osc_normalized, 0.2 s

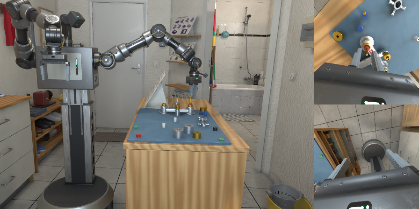R 452 59 1144, 0 0 -100, 0 -100 0, 110. L 68 831 1014, 0 0 -100, 64 -77 0, 30. Base. Camera 1725 524 1292, -98 4 -21, 3 100 3

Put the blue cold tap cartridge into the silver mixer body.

[0.000, 0.000, 0.000, 0.000, 0.000, 0.000, -1.00, 0.127, 0.206, -0.038, 0.000, 0.000, 0.000, 0.45, 0.000, 0.000, 0.000]
